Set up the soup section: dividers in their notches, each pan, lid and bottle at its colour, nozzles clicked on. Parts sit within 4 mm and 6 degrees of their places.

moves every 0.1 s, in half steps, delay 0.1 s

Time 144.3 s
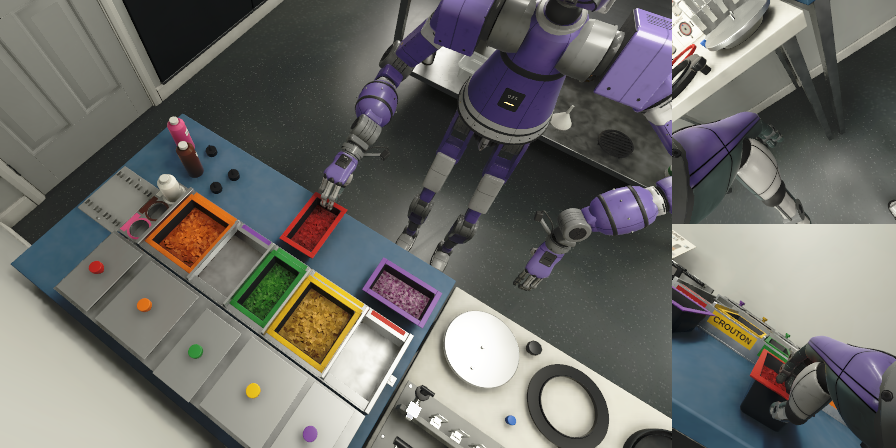C563 R498745390470583453455444431022t515529625i524566625m507566625r490540566e549717499 L650785358512597522547475585096t515512623i521394624m504394625r487393622e715686379

Rt502523492i498489497m499490496r500501498
Rt500499500i500499500m500499500r500500501
Rm500501501r500500501
Rt500500501i500499500m500499500r500500501
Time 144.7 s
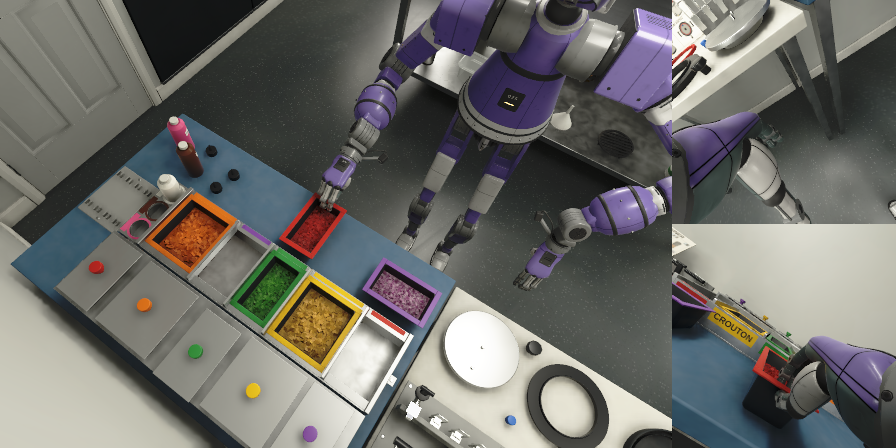C563 R497746389470583453455444431008t516538622i523561624m506561624r490540566e549717499 L650785358512597522547475585096t515512623i521394624m504394625r487393622e715686379

Rt504530486i498485494m499485493r500500497
Rt500499501i501500501m500500501r500499500
Rt499495502i501503502m500502502r500500501
Rt502518492i499491497m500491496r500501499
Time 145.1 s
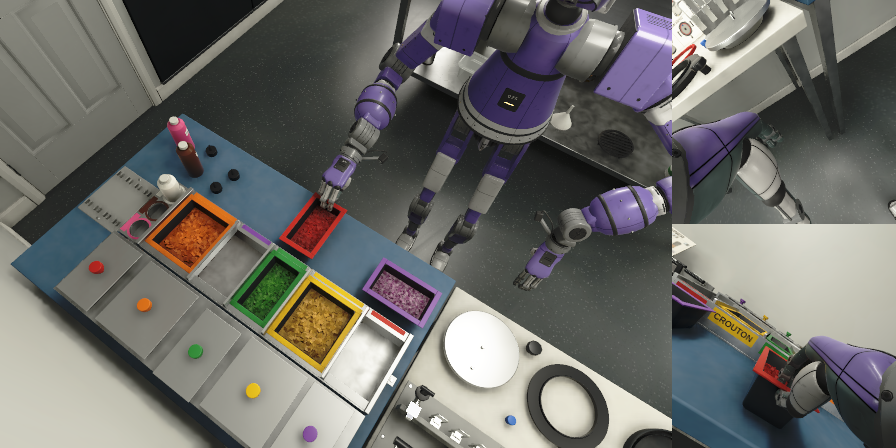C563 R497746389470583453455444431004t516541622i523559625m506559624r490540565e549717499 L650785358512597522547475585096t515512623i521394624m504394625r487393622e715686379

Rt507543471i496476488m499477487r500500497
Rt509547462i495473485m498474483r500500497
Rt508544464r500500497
Rt508542466i496473485m498474483r500500497
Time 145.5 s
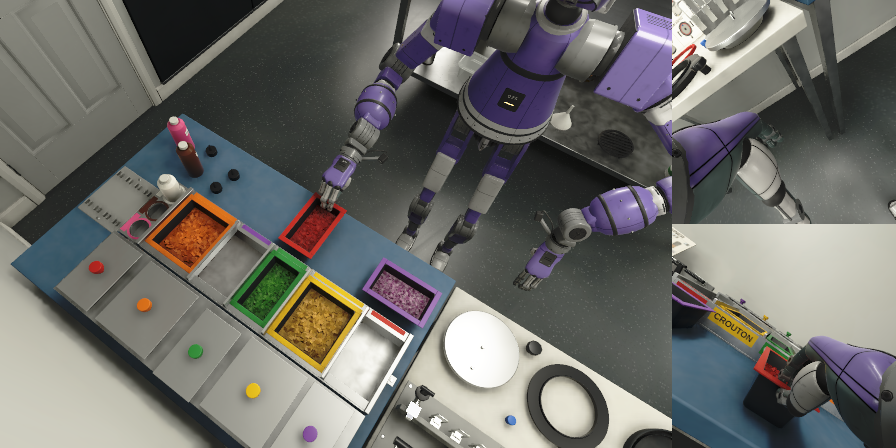C563 R497746389470583453455444431000t516546620i523557624m506557623r490540563e549717499 L650785358512597522547475585096t515512623i521394624m504394625r487393622e715686379

Rr500500497
Rr500501497
hold
Rr500501498
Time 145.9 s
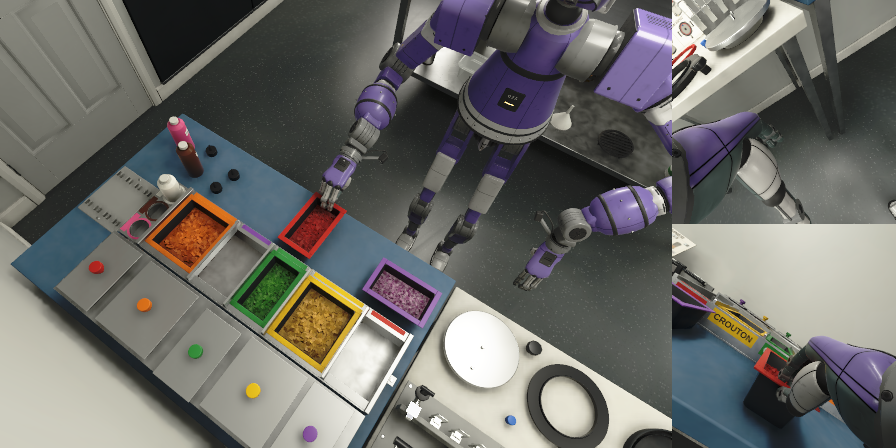C563 R497746389470583453455444431000t516546620i523557624m506557623r490541558e550717499 L650785358512597522547475585096t515512623i521394624m504394625r487393622e715686379

hold
R500502500r500501498
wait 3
R500478500
R500452500
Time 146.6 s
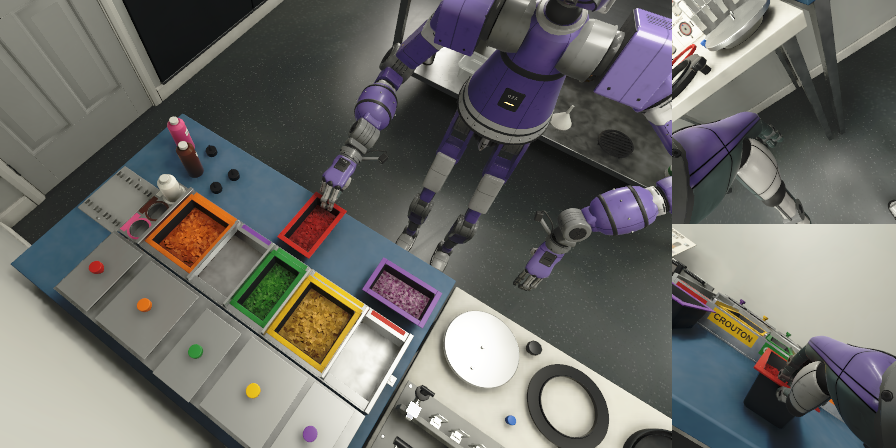C563 R497746390470583453455444431000t516546620i523557624m506557623r490542556e549717499 L650785358512597522547475585096t515512623i521394624m504394625r487393622e715686379

R500424500
R499402496
R506392481t507541467i495472484m498474482r500501500e449476490
R514400465e450486467
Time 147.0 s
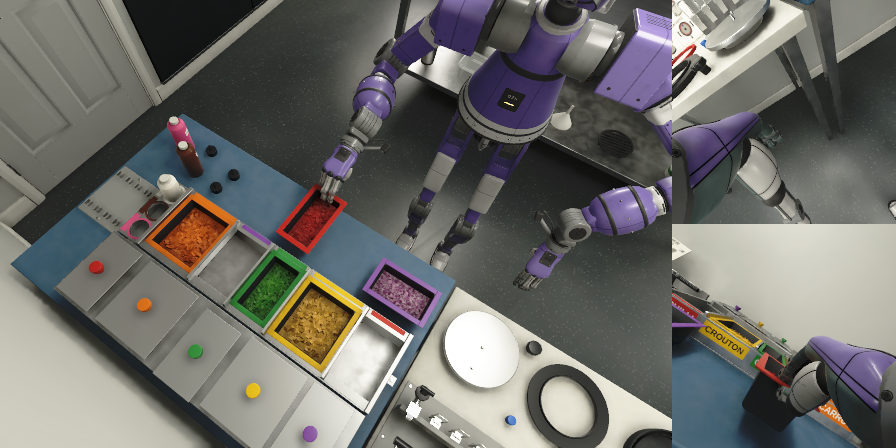C563 R497729389470583453454444430000t517547620i523558624m506557624r490542556e541713499 L650785358512597522547475585096t515512623i521394624m504394625r487393622e715686379

R524414441e462502436
R530438422500498500500e479516409
R534458407498498501500e496524392
R538482402e511524391
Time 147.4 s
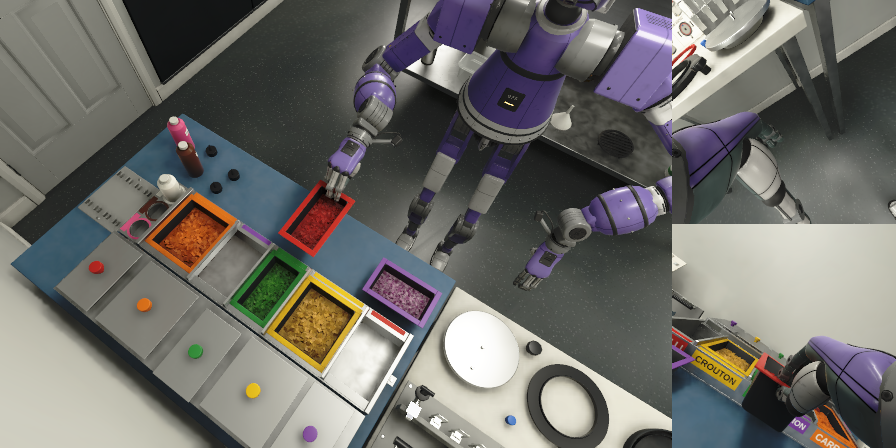C563 R503713375470583453455445430000t516547620i524557624m506557624r490543556e535715482 L650785358512597521547475585096t515512623i521394624m504394625r487393622e715686379

R541490399
R543488398497498502500
R541492399t507540468m498473481
R541492399
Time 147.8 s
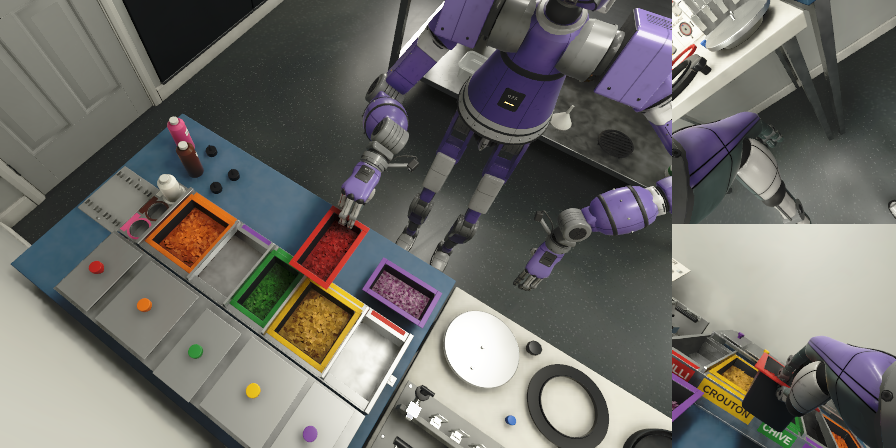C563 R511711353470583453456444430000t516547620i524557624m506557624r490543556e540717458 L650785358512597522547475585096t515512623i521394624m504394625r487393622e715686379

R541494399
R542494401e528484411
R543494398497498500500e508468415
R542494397e490454421
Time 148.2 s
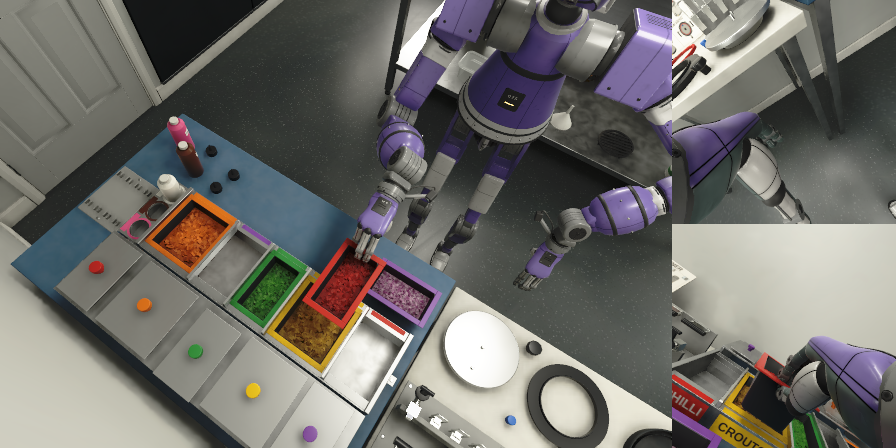C563 R519710332471583453456444430000t517547620i524557624m506557624r490543556e545713438 L650785358512597522547475584096t515512623i521394624m504394625r487393622e715686379

R540494398e485442420
R539498400e490438421
R534512410496500501500e514450431
R530530422t506540469
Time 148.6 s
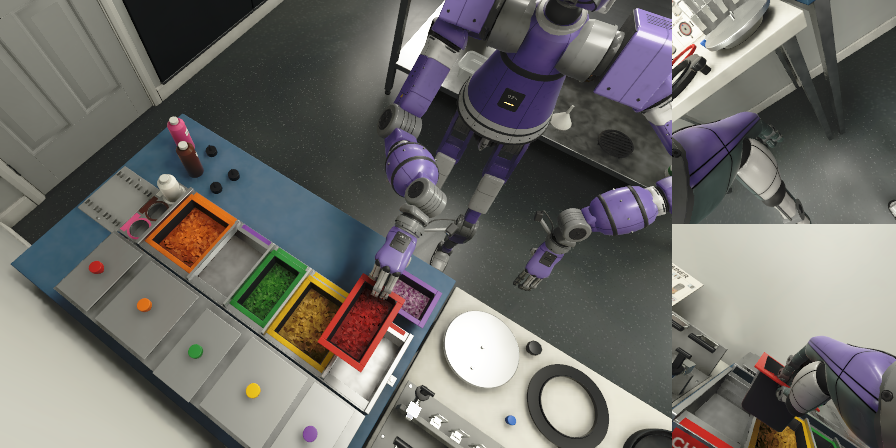C563 R528709310471583452456444430000t517547620i524557624m506557624r490543556e544701422 L650785358512597522547475585096t515512623i521394624m504394625r487393622e715686379

R521558453
R508578484
R500578500
R500554503
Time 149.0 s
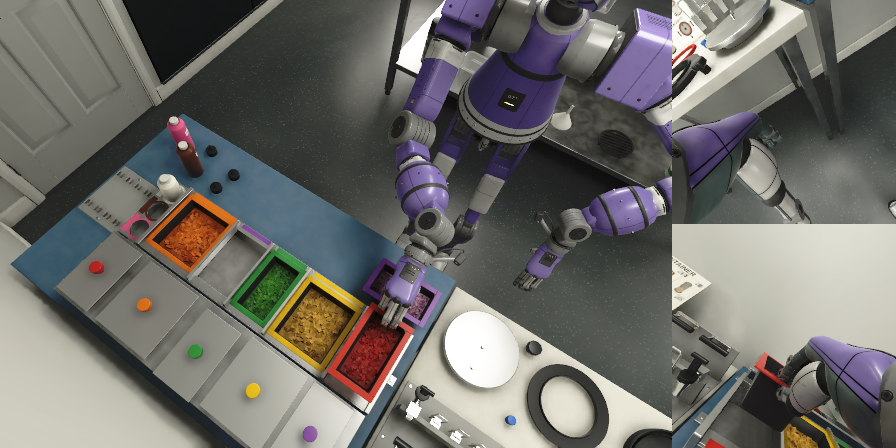C563 R531722301471582451456443430000t516547620i524557624m506557624r490543556e551701418 L650785358512597522547475584096t515512623i521394624m504394625r487393622e715686379

R500528503
R501510502
hold
hold
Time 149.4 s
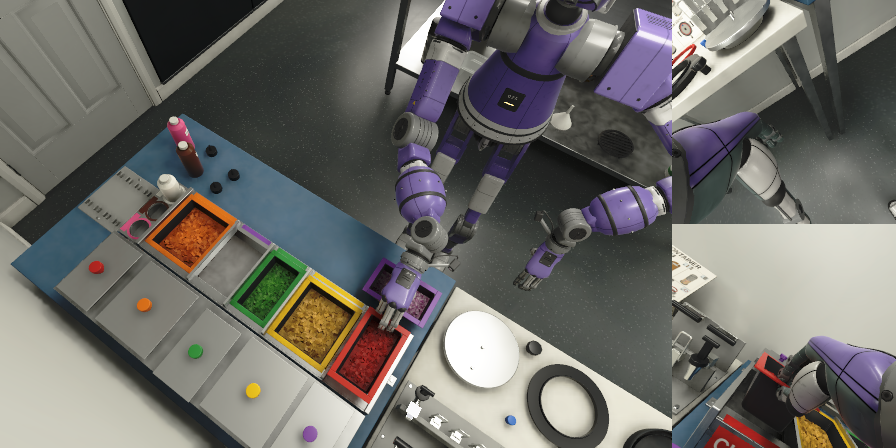C563 R531727302471582451456443431000t516547620i524557624m506557624r490543556e552702418 L650785358512597522547475585096t515512623i521394624m504394625r487393622e715686379

R502510499498500497500
R503520498497500492500t506539470m498473480
R504524499496500491500
R503520500497502492500
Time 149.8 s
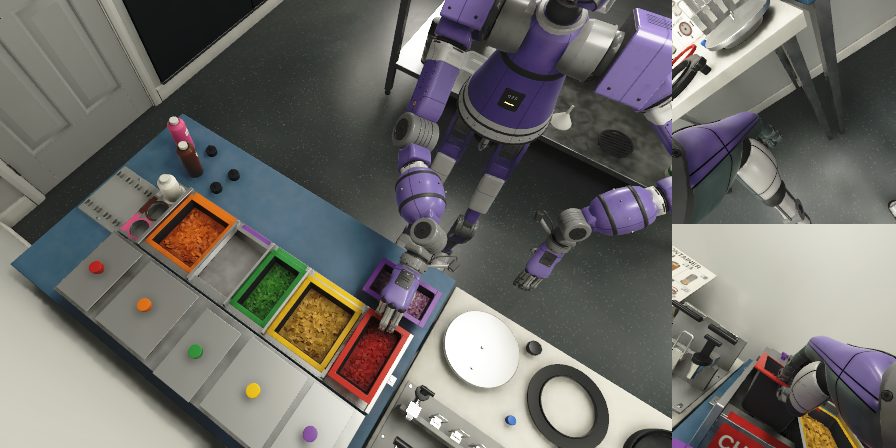C563 R531730301474583450454444431000t516546620i524557624m506557624r490543556e553703418 L650785358512597522547475585096t515512623i521394624m504394625r487393622e715686379

hold
R502502499499500498500
hold
hold
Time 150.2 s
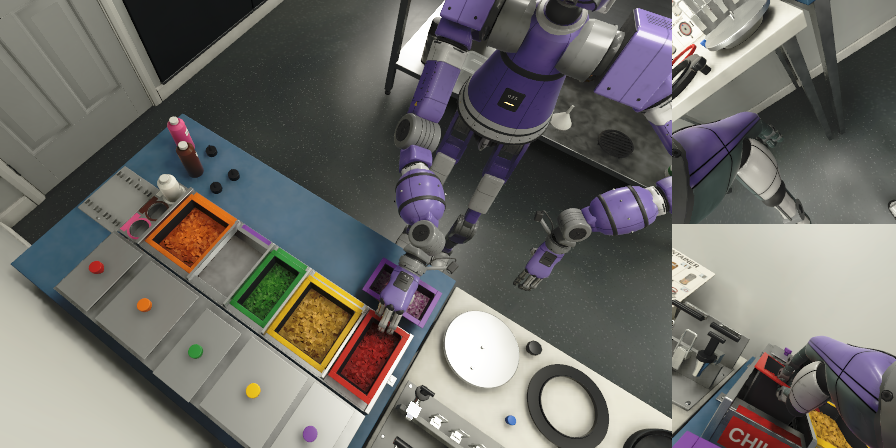C563 R532732301476583450452445432000t516546620i524557624m506557624r490543556e553703418 L650785358512597522547475585096t515512623i521394624m504394625r487393622e715686379

hold
hold
hold
R500496500
Rt506539471i494472483
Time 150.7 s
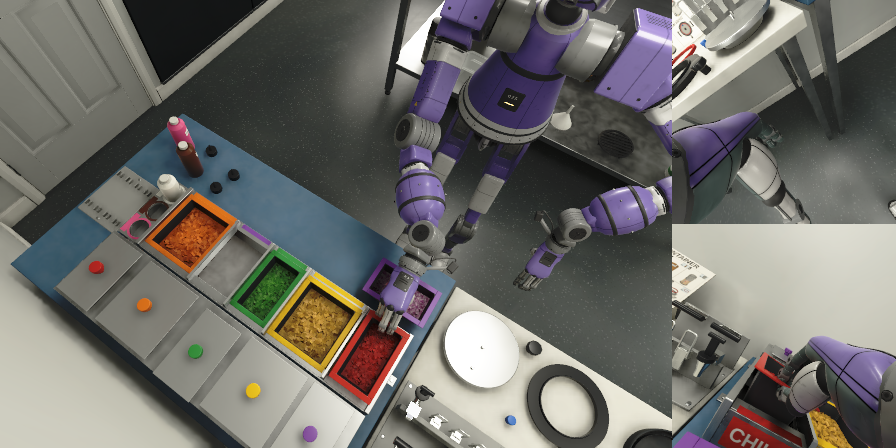C563 R532732301476583450452445432000t516546620i524557624m506557624r490543556e553703418 L650785358512597522547475585096t515512623i521394624m504394625r487393622e715686379

hold
hold
R500512500
R498522501498502501500
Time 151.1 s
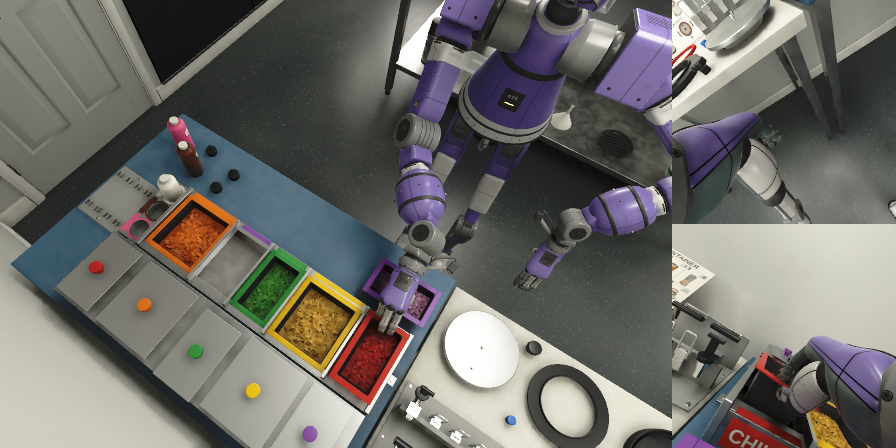C563 R532732301476583450452445432000t516546620i524557624m506557624r490543556e553702418 L650785358512597522547475585096t515512623i521394624m504394625r487393622e715686379

R496520505
R492508506
R493506505502500503500
R498508501505498507500t505539472m498472479
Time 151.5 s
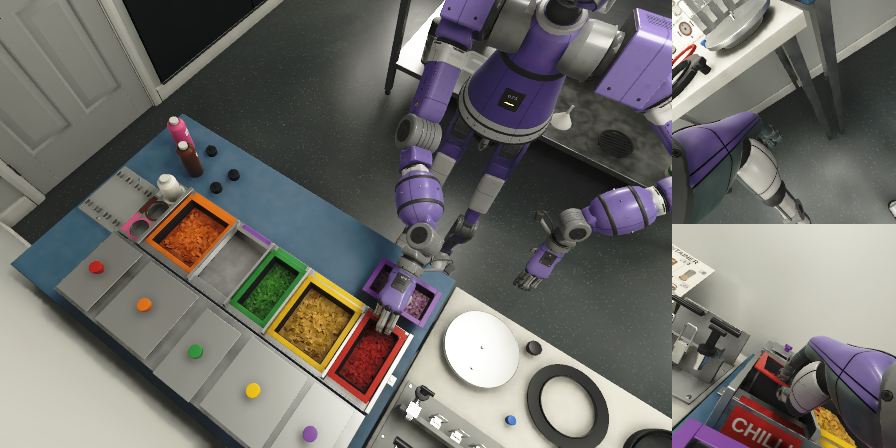C563 R530736302475583450452445432000t516546620i524557624m506557624r490543556e554703418 L650785358512597522547475585096t515512623i521394624m504394625r487393622e715686379

R503510500505498511500
R504510499505498511500t503531481i495478489m499478486
Rt501512495i498492497m499492496
R499500498501500502500t500500499i499501500m500501500
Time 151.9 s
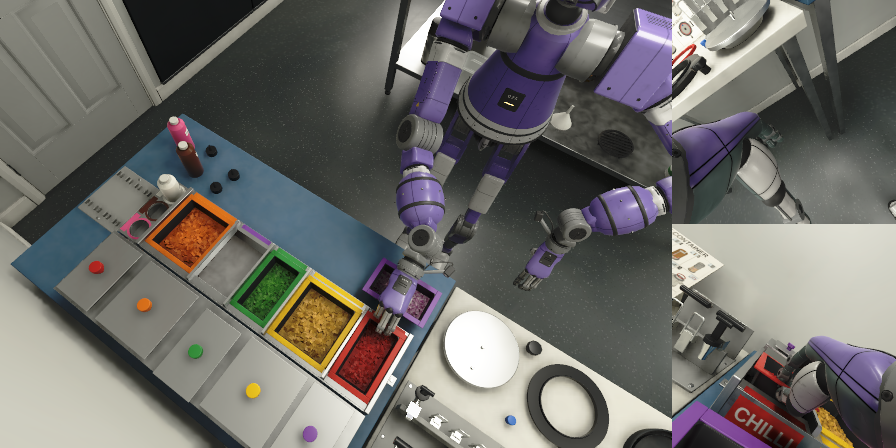C563 R531738302471583453456445429000t517545621i525557624m505557624r490543556e555702417 L650785358512597522547475585096t515512623i521394624m504394625r487393622e715686379

Rt500499500i499501500
Rt500499499i500501499m500501499
Rt500499499i500501499m500501499
Rt500493501i500505500m500505500r500499501
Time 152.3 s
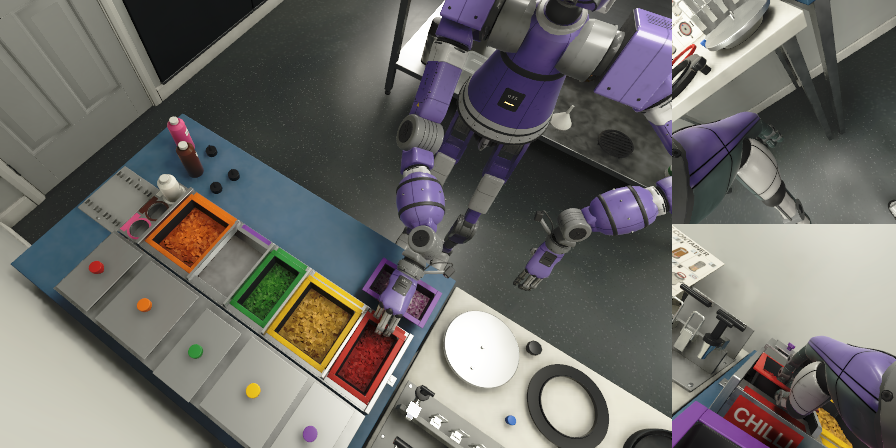C563 R531738302471584453456445429003t516542621i524560624m506560624r490543556e555702417 L650785358512597522547475585096t515512623i521394624m504394625r487393622e715686379

Rt499483503i500512501m500512501r500499505
Rt499481503i500510501m500509501r500497507
R501502502t499480503i500504501m500504501r500498507
Rt499480503i500499500r500499505
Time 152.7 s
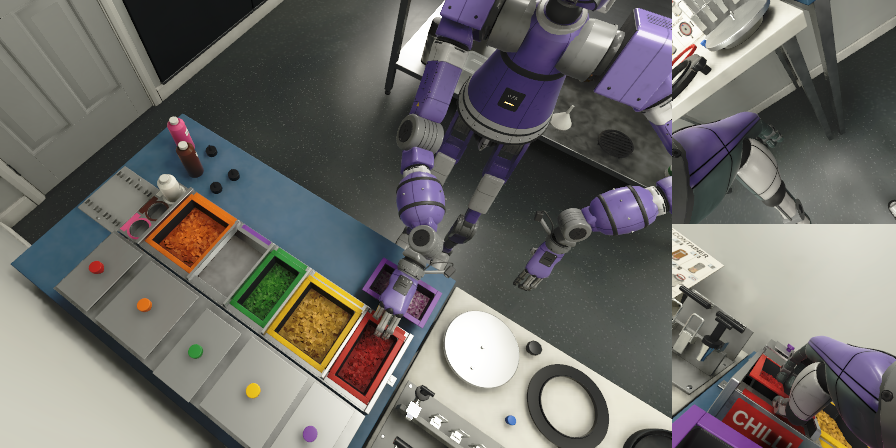C563 R531736301471583453456444429024t516532622i524571625m506570625r490540563e555702417 L650785358512597522547475585096t515512623i521394624m504394625r487393622e715686379

Rt499481503
Rt499481503
R500510503t499480502
R501510504t499480502
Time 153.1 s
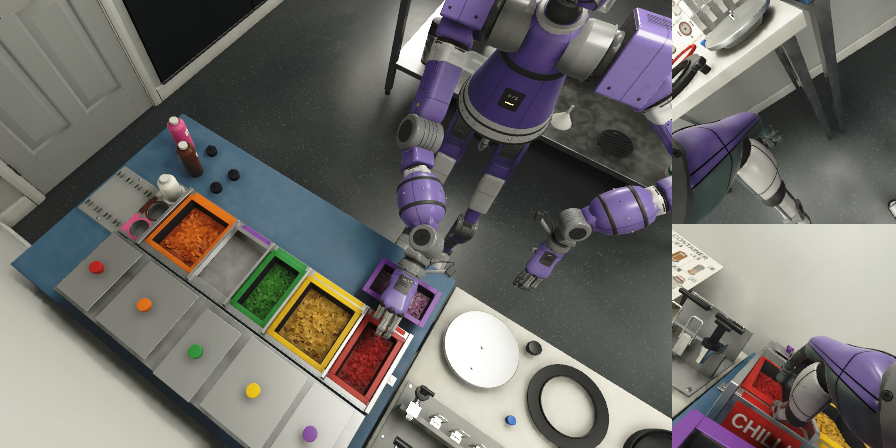C563 R531736301471583453456444429026t515528623i524569625m506569625r490540565e555702417 L650785359512597522547475584096t515512623i521394624m504394625r487393622e715686379

R500508507t500480502
R501506509t500480502
R503504508
R503504508t499482502
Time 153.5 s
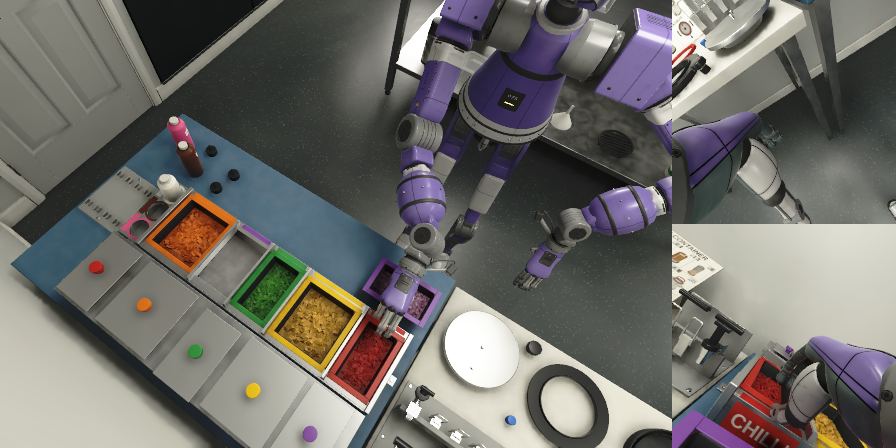C563 R532735302471583453456444429032t515523624i524569625m506569625r490540565e554703418 L650785359512597522547475584096t515512623i521394624m504394625r487393622e715686379

R502504506e492502506
R501504504t499486501
R500502503t499496500
Rt500512499
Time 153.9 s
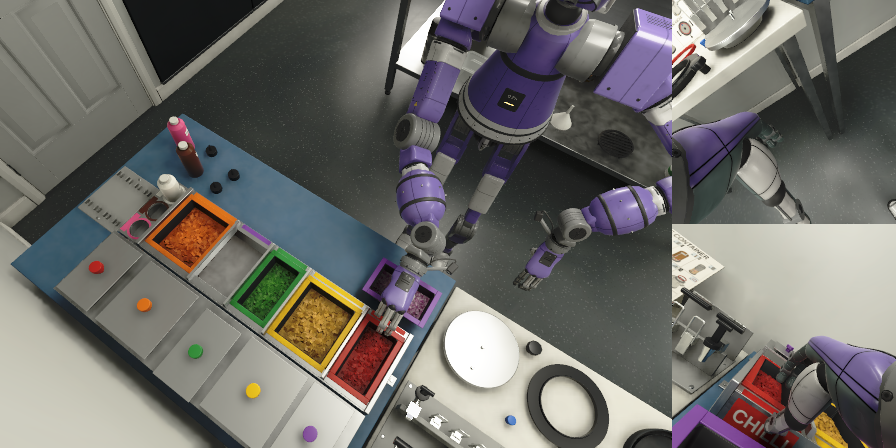C563 R532735303471583453456445429045t514509626i524569625m506569625r490540565e553703418 L650785358512597522547475585096t515512623i521394624m504394625r487393622e715686379

Rt501514499
Rt501511499
hold
hold
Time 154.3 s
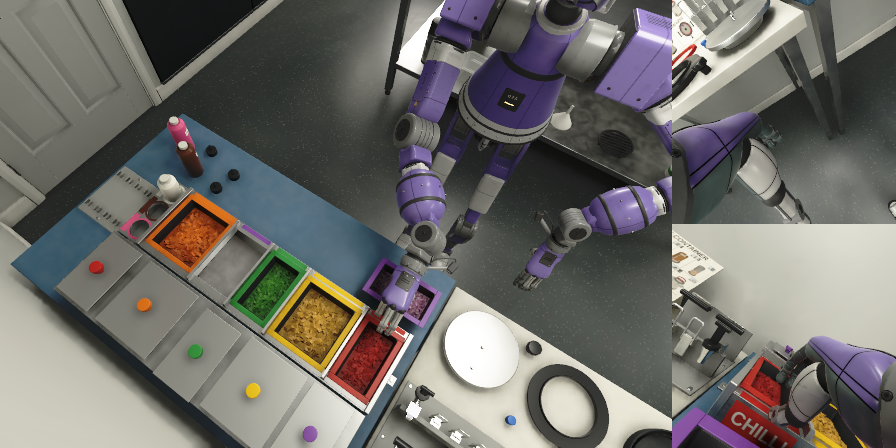C563 R532735303471583453456445429031t515524625i524569625m506569625r490540565e553703419 L650785358512597522547475585096t515512623i521394624m504394625r487393622e715686379

R500502500
R500502500
R500502500
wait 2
R500482507
R500466520500496500500t499500500
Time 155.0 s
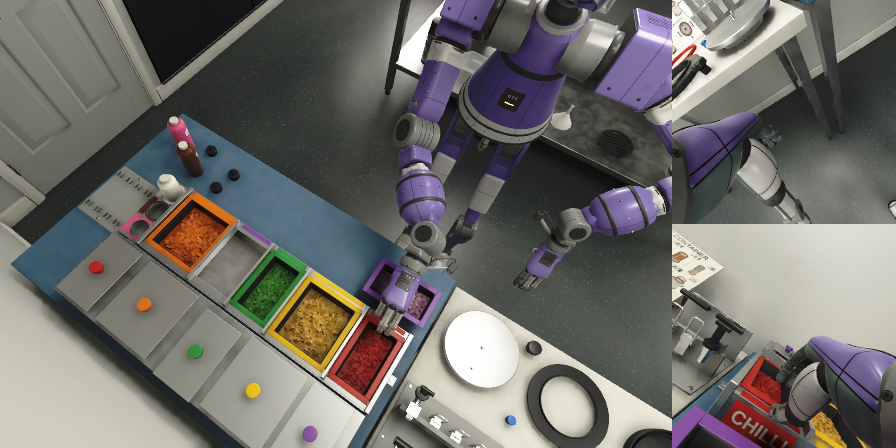C563 R532733304471583453456445429030t515524625i524569625m506569625r490540565e552704419 L650785358512597522547475585096t515512623i521394624m504394625r487393622e715686379

R497470551500486500500
R495484582500478500500
R494490602500474500500e420530611
R496490608500472500500e417512614
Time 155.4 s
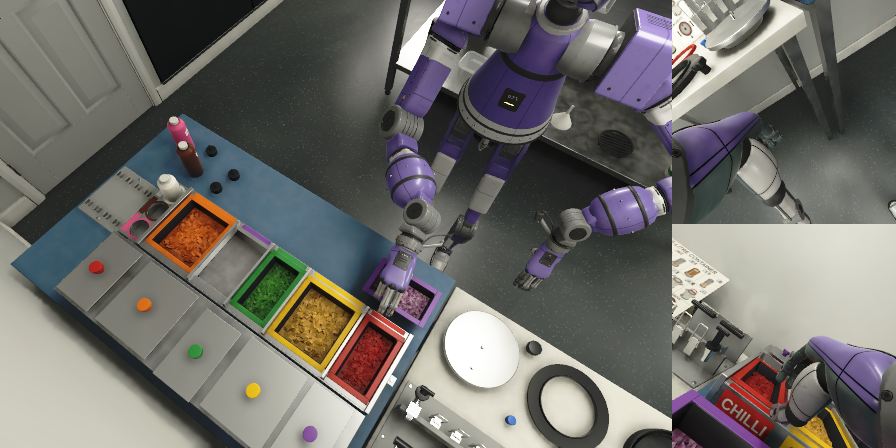C563 R531728318477583450466445424030t515524625i524569625m506569625r490540565e541710436 L650785358512597522547475584096t515512623i521394624m504394625r487393622e715686379

R499492609500472500500e419498614
R499492609499472498500e423484616
R498494604500472497500
R496492608502472499500
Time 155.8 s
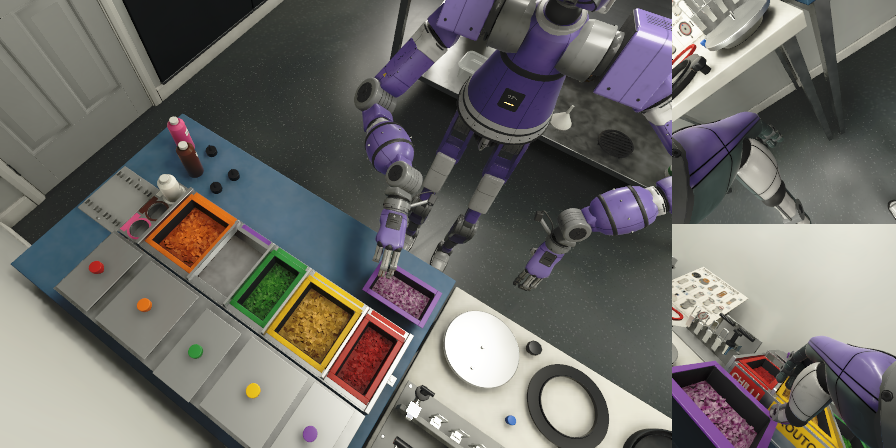C563 R532726341487583446481444419030t515524625i524569625m506569625r490540565e525707460 L650785358512597522547475585096t515512623i521394624m504394625r487393622e715686379

R496492608502472499500
R497492606500472497500
R496492601499474498500
R496496594500476500500
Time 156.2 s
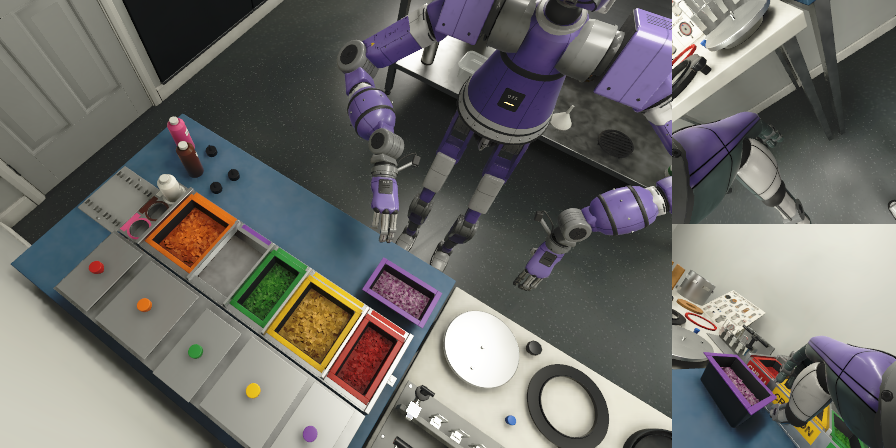C563 R532724363498583444498444417030t515524625i524569625m506569625r490540565e514694483 L650785358512597522547475585096t515512623i521394624m504394625r487393622e715686379

R498510563502482499500
R497522534502490499500
R499520513
hold
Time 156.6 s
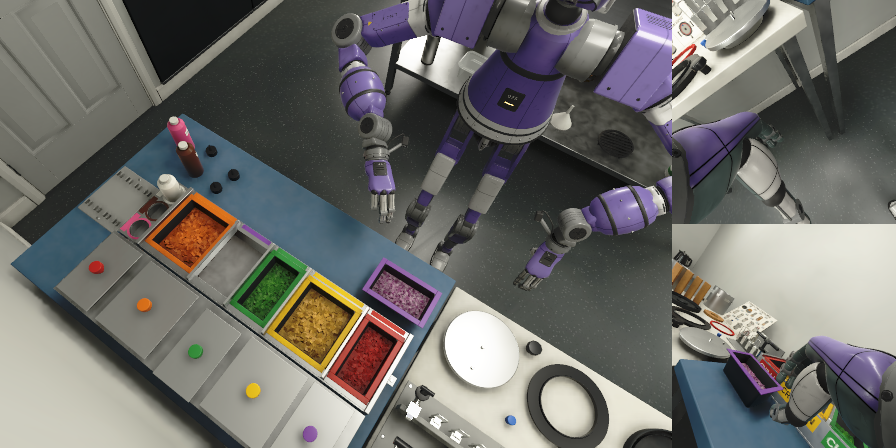C563 R532727372503583445505445417030t515524625i524569625m506569625r490540565e512688491 L650785358512597522547475585096t515512623i521394624m504394625r487393622e715686379

hold
B500500501
B505498508
B513493520
B523487535
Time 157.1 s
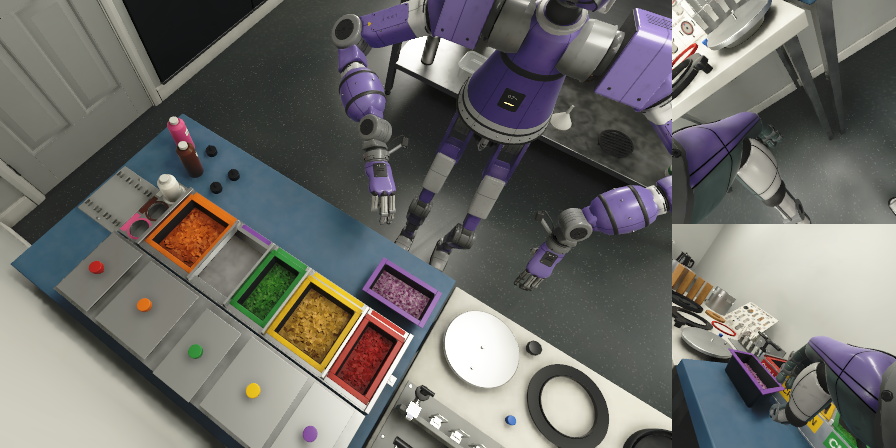C563 R533727369504583445507445417030t515524625i524569625m506569625r490540565e509688486 L651785358511597522545476586096t515512623i521394624m504394625r487393622e715686380

B533482549
B540479561
B546476570
B548475574
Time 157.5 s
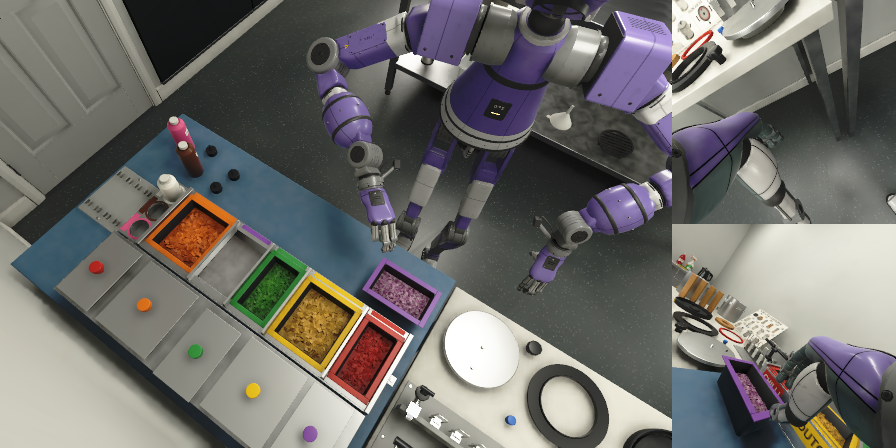C563 R532727344514583446520445419030t515524625i524569625m506569625r490540565e490688457 L651785354507597523530475592096t515512623i521394624m504394625r487393622e711686386

B550475575
B548476572
B544478567
B538480559
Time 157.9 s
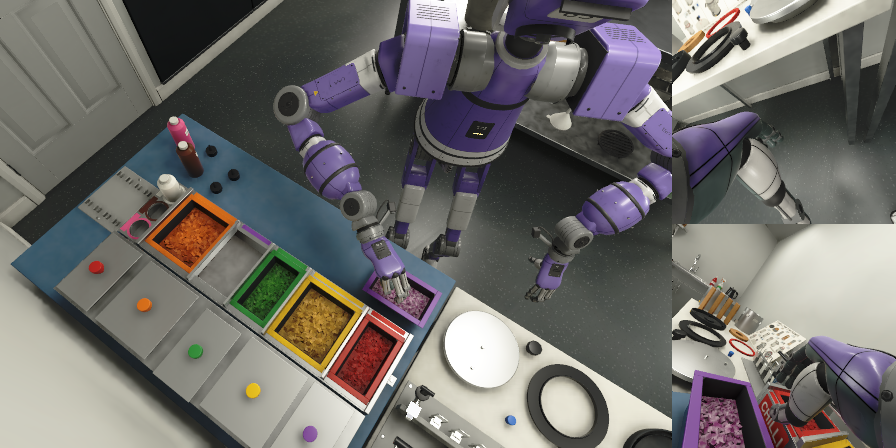C563 R539727314525583451537445425030t515524625i524569625m506569625r490540565e474688415 L653785348502597525510475596096t515512623i521394624m504394625r487393622e704686393

B531484547
B522488535
B512493519
hold
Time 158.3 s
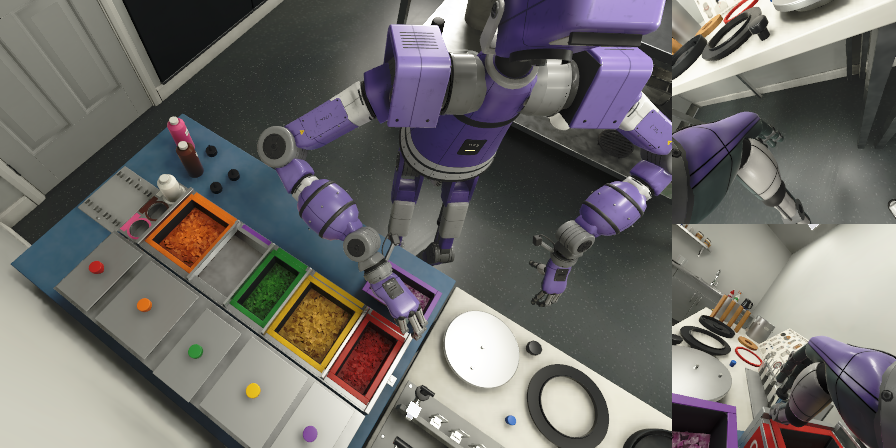C563 R545728299530583454545445430030t515524625i524569625m506569625r490540565e469688392 L654785346500597525499475597096t515512623i521394624m504394625r487393622e701686396

hold
hold
hold
R499502498
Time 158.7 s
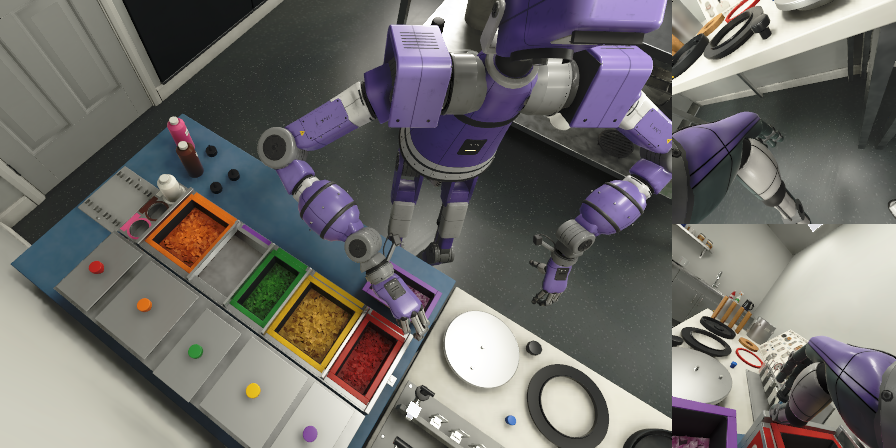C563 R545727300530583453545445430030t515524625i524569625m506569625r490540565e469688393 L655785346500597525500475597096t515512623i521394624m504394625r487393622e701686396

hold
hold
hold
Re505512507
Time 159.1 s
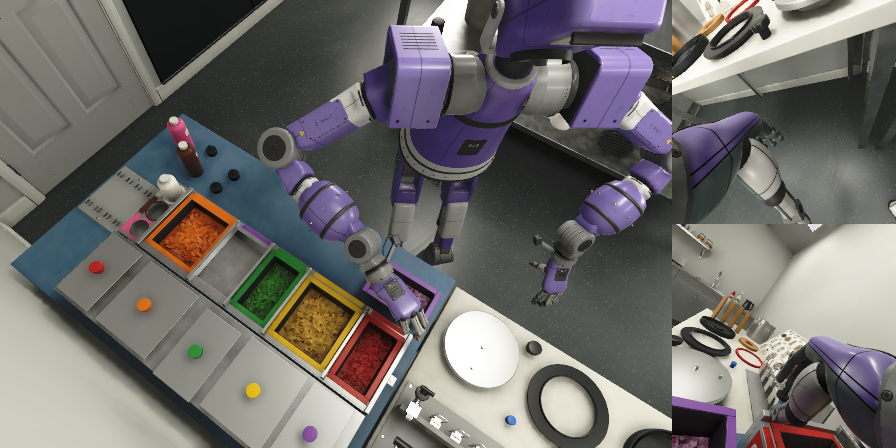C563 R545727300530583453545445430030t515524625i524569625m506569625r490540565e469688393 L654785346500597525500475597096t515512623i521394624m504394625r487393622e701686396

Re512526516
Re517534520
Re521536522
Re523540523
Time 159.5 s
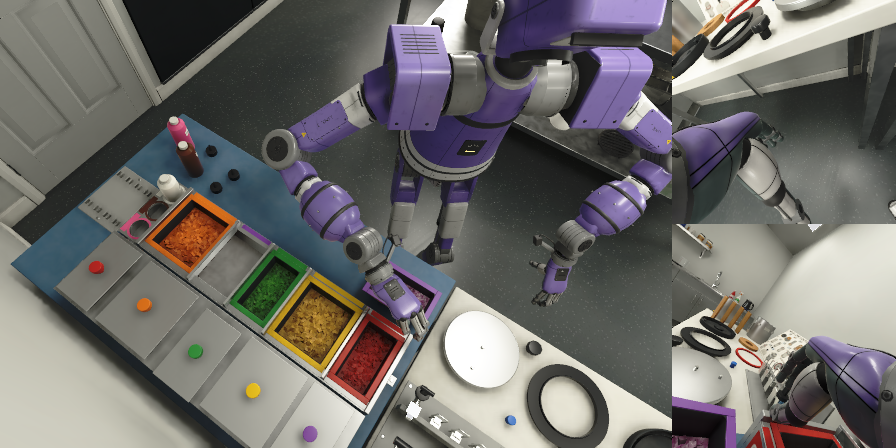C563 R545727300530583454545445430030t515524625i524569625m506569625r490540565e472694396 L654785346500597525499475597096t515512623i521394624m504394625r487393622e701686396

Re529542523
Re535548524
Re543550526
Re542546521
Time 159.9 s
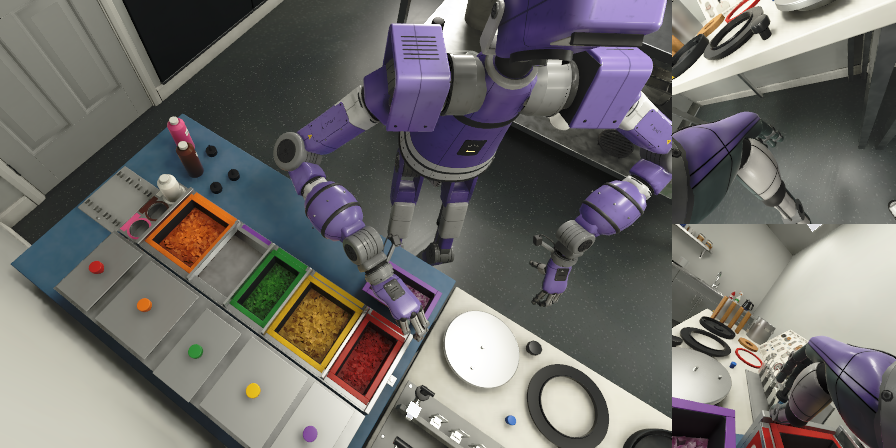C563 R545728300530583454545445430030t515524625i524569625m506569625r490540565e479704401 L654785346500597525499475597096t515512623i521394624m504394625r487393622e701686396

hold
hold
hold
hold
R496500508505498504500
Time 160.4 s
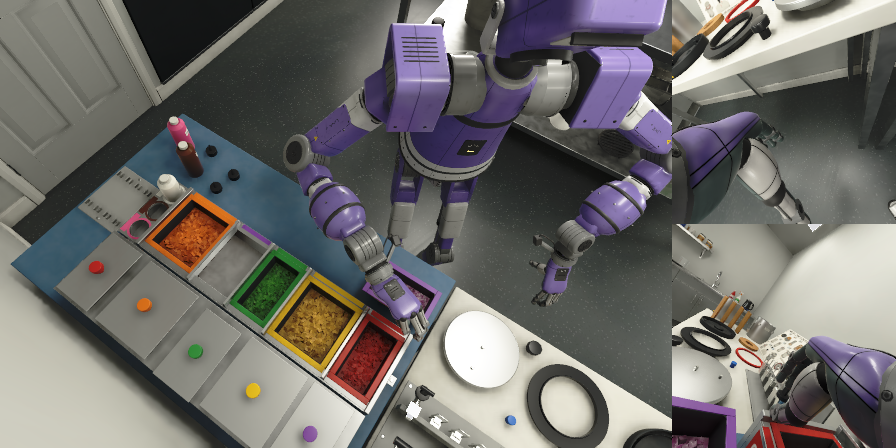C563 R545727300530583454545445430030t515524625i524569625m506569625r490540565e482707403 L654785346500597525500475597096t515512623i521394624m504394625r487393622e701686396

R492500516511496509500
R486500525518492514500
R482502530523490518500
R478502535525488521500
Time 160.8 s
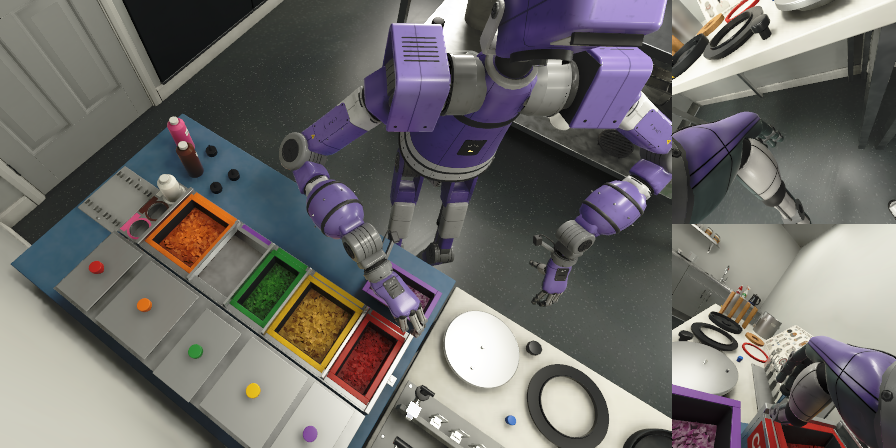C563 R542728304525589463552455427030t515524625i524569625m506569625r490540565e477701401 L654785346500597525500475597096t515512623i521394624m504394625r487393622e701686396

R479502540526488523500
R474504546528486522500
R468506555526482519500
R459508566513480508500e453422531
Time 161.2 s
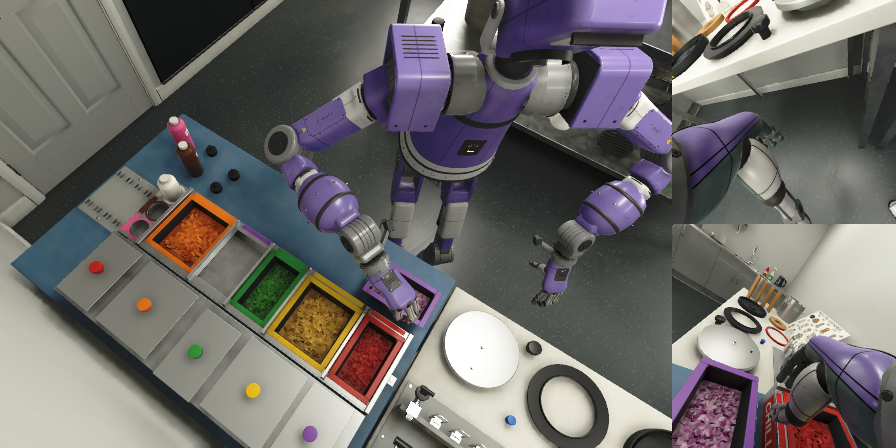C563 R537729314513598483564478426030t515524625i524569625m506569625r490540565e469689399 L655785346500597525499475597096t515512623i521394624m504394625r487393622e701686396

R456508576502478496500e445394554
R462506567495482486500e450374540
R475504545490486483500e468394518
R482506530487490482500e490460534
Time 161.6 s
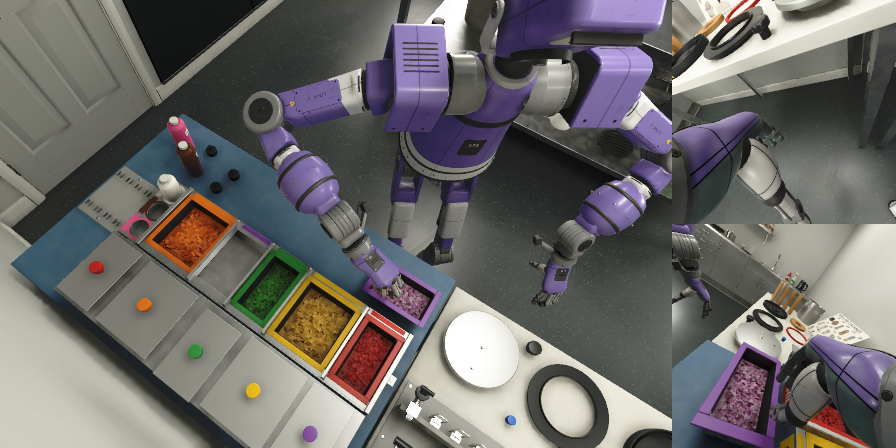C563 R529730328519597485573476436030t515524625i524569625m506569625r490540565e459667407 L654785346500597525500475597096t515512623i521394624m504394625r487393622e701686396

R476508532483492480500e518550588
R470508541481492477500e551614626
R471508545480488475500e569618618
R477508543480488475500
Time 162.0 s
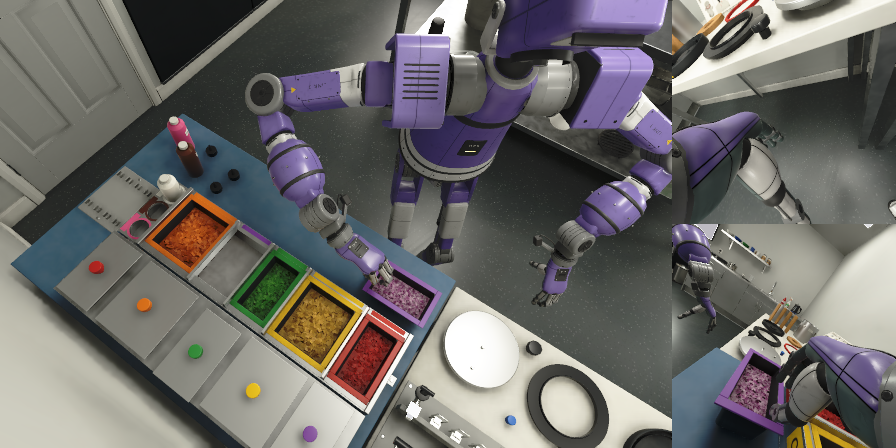C563 R525731335534590475572457445030t515524625i524569625m506569625r490540565e468683428 L654785346500597525500475597096t515512623i521394624m504394625r487393622e701686396

R484516529484490482500
R492530516492494489500
R497524507
hold
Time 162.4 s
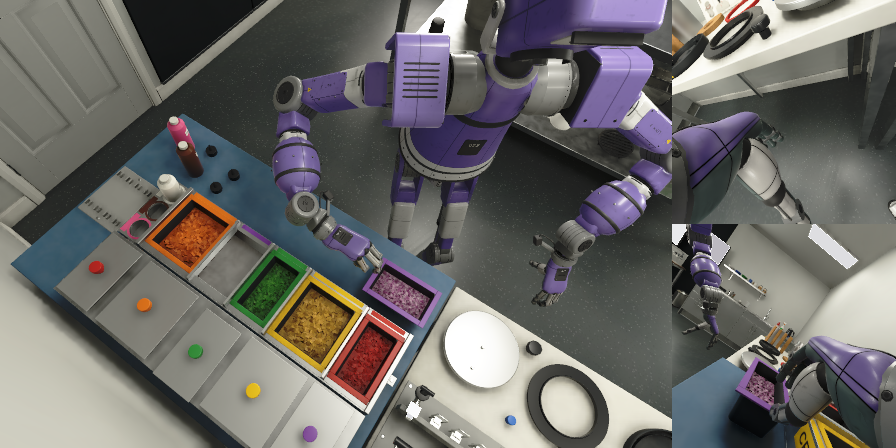C563 R522735340546583468568444454030t515524625i524569625m506569625r490540565e477693435 L654785346500597525500475597096t515512623i521394624m504394625r487393622e701686396

hold
hold
R508514494
R516528488
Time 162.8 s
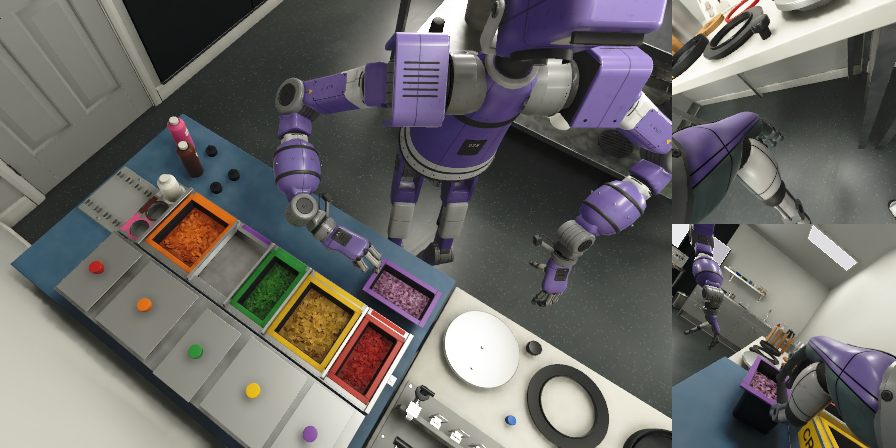C563 R523736340546583469569444454030t515524625i524569625m506569625r490540565e477693434 L654785346500597525500475597096t515512623i521394624m504394625r487393622e701686396

R521536485
R523540484t500503500i500498500m500497500
R518534487t500506500i500496500m500495500e507518483
R514524492i500496500m500495500
